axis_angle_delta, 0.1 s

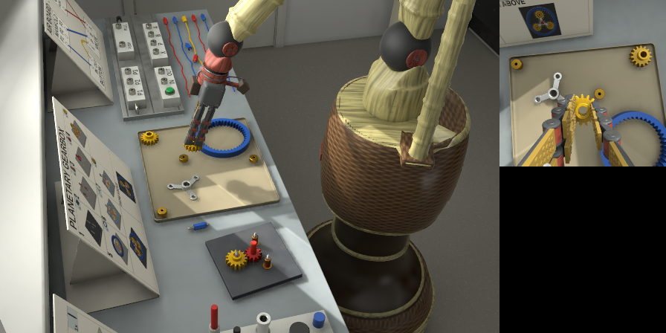R 534 218 125, 27 9 -96, 34 -94 1, 21. Base. Camera 265 1357 1085, 8 -73 -67, -99 -14 4

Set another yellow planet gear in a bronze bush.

position: -3.6 4.6 -0.1; rotation: 0.56 0.59 0.59 0.6; gripper: 0.0
base: 0.0 0.0 0.0
